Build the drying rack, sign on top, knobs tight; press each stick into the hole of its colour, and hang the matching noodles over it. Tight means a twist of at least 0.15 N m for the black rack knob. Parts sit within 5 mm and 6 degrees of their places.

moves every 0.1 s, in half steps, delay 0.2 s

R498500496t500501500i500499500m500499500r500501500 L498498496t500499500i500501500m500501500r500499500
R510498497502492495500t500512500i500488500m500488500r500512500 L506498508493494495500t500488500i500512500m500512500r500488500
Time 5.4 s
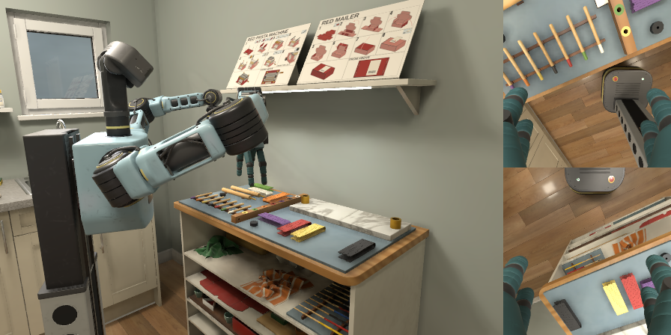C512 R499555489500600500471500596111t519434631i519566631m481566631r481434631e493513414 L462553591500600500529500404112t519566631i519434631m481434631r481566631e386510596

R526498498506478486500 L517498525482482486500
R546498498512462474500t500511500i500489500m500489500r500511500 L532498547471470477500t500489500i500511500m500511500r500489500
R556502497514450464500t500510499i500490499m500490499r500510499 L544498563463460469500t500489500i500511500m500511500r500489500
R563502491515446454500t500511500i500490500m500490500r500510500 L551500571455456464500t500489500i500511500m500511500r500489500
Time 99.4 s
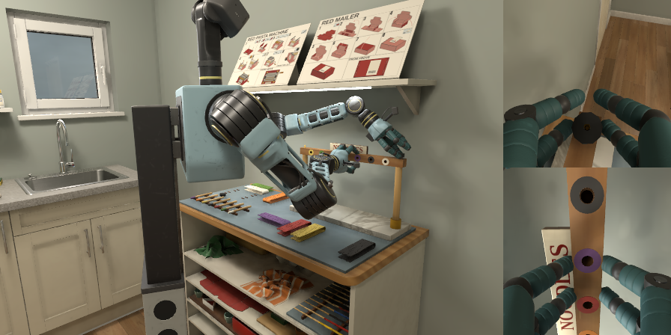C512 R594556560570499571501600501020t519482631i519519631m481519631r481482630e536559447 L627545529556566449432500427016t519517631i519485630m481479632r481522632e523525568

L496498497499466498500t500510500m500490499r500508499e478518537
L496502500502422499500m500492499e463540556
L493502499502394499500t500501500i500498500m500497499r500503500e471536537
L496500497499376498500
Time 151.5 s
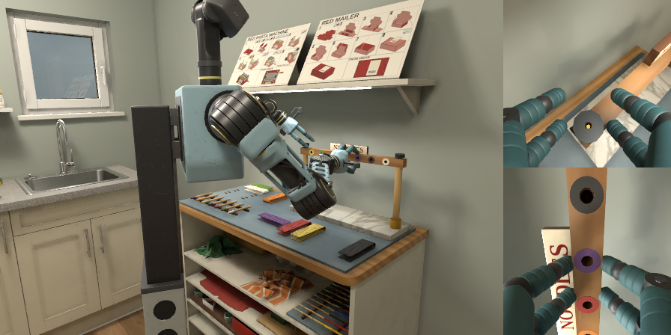C512 R594556560570499571501600501020t519482631i519519631m481519631r481482630e536559447 L560546608573567513518500402045t519531631i519470631m481470631r481530631e449535600

L496494502i500501500
L496498500499490498500
L497498499t500499500i500501500
hold
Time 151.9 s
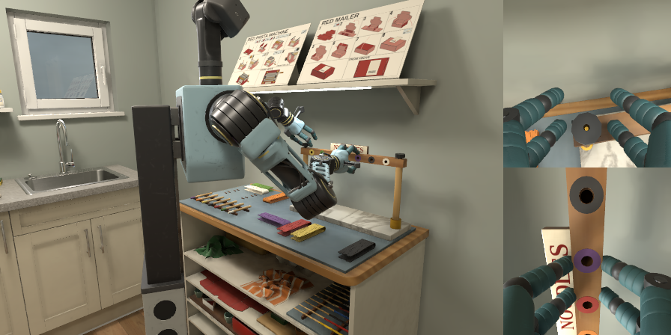C512 R594556560570499571501600500020t519482631i519519631m481519631r481482630e536559447 L560545608564565541554500416044t519530631i519470631m481471631r481529631e453529603

Lt500494500i500506500m500506500r500494500
L501500497502500499500t500488500i500512500m500512500r500488500
Lt500496499i500506499m500506499r500494499
Lt500485495i500522492m500522492r500478492
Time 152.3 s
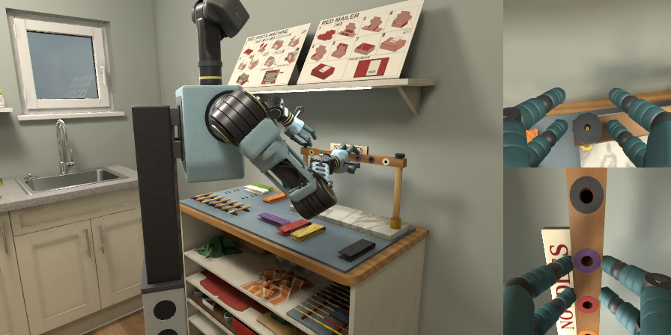C512 R594556560570499571501600500020t519482631i519519631m481519631r481482630e536559447 L559544608564564542555500416034t519525631i519474631m481475631r481525631e453529603

L501498497500504500500t500477489i500536481m500536481r500463481
L500498496500518500500t500470484i500542472m500544471r500455471
L500498496500538500500t500480489i500528480m500543472
L498500496501568502500t500489494i500515490m500538477r500463477
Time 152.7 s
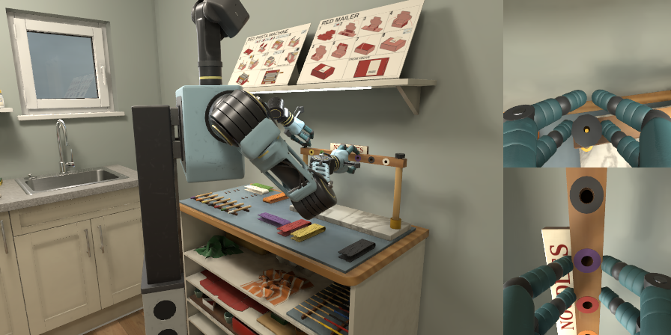C512 R594556560570499571501600500020t519482631i519519631m481519631r481482630e536559447 L560545608566564540552500414000t519508625i519498623m481480630r481519630e452529603

L496500497501594502500t500495498i500507496m500530485r500471485
L497500499500616500500t500502501i500499501m500521492r500480492
L498500501499626498500t500508503i500490504m500511496r500489496
L500498500498620496500t500514504i500481506m500501500r500498499e546464522
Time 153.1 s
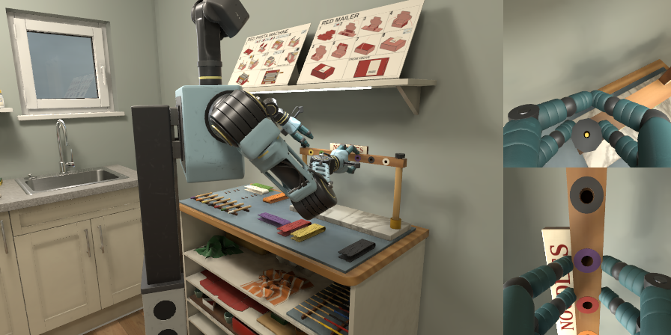C512 R594556560570499571501600501020t519482631i519519631m481519631r481482630e536559447 L560545606575566503504500400000t519509626i519497623m481482630r481519630e447535600

L499498503498608496500t500509503i500486505m500504499r500494498e571462523
L497498504499594498500t500497499i500502499m500515494r500482493
L495498503499578498500t500483493i500523489m500529486r500468485
L494498501500540500500t500485494i500521490m500526488r500471487
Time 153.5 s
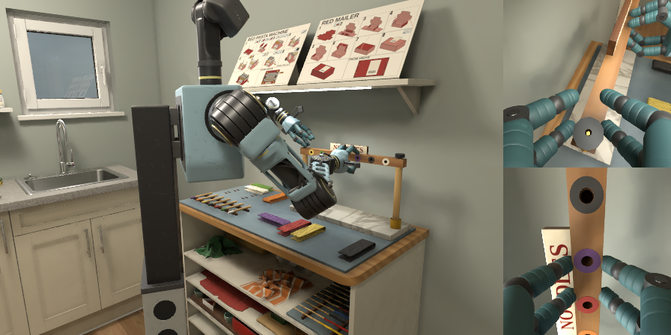C512 R594556560570499571501600500020t519482631i519519631m481519631r481482630e536559447 L560545605562564455441500419019t519519629i519484628m481481630r481521631e457530603

L494498501501486502500t500501500i500501499m500512495r500485494e477490503
L495500498502436504500t500517505i500479507m500495500r500503499e426510494
L493500499503400505500t500521506i500473508m500489501r500509501e408536481
L492500502504378503500m500488501r500510501
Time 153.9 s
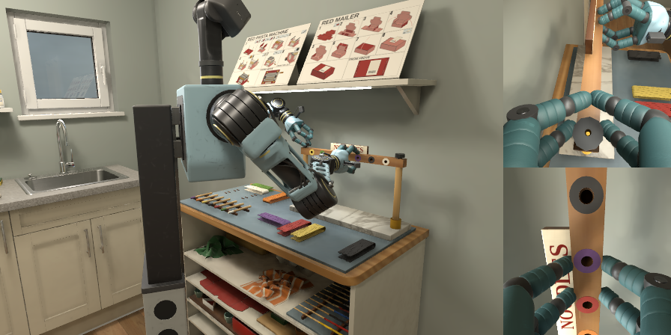C512 R594556560570499571501600500020t519482631i519519631m481519631r481482630e536559447 L560545605561564452439499421005t519514627i519493625m481481630r481521630e458530603

L496498504503364501500m500489501
L500494500503362496500t500499500i500497501m500498501r500501500
L503492496502376495500t500498500m500502500r500498500e515458517
L503490496502398495500t500492500i500507500m500507500r500493500
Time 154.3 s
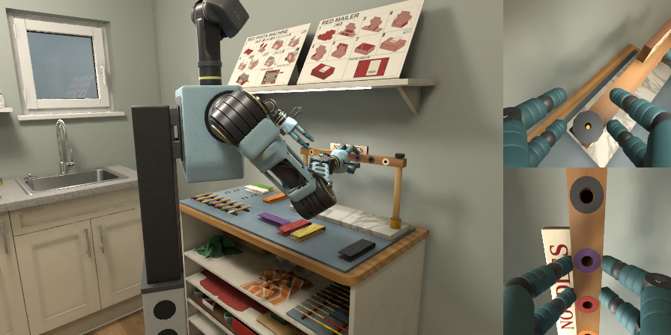C512 R594556560570499571501600501020t519482631i519519631m481519631r481482630e536559447 L560546607574566508511500401042t519529632i519471631m481469631r481529631e447535600

L500492500502436495500t500497500i500503500m500504500r500497500
Lt500489497i500516496m500516496r500484496
Lt500494500i500505500m500505500r500495500
L497500499500504500500t500495500i500504500m500504500r500496500
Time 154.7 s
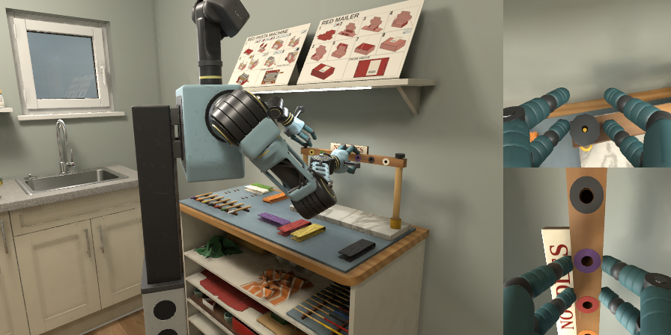C512 R594556560570499571501600501020t519482631i519519631m481519631r481482630e536559447 L560544608565564542554500416030t519523631i519477631m481476631r481523631e452526604

L498500496498520501500t500497499i500506499m500509498r500492498
L500500496499540503500t500485493i500524489m500527488r500473488
L499502498499570503500t500477487i500536478m500540477r500461477
L499502498501598502500t500483491i500526484m500535481r500466481
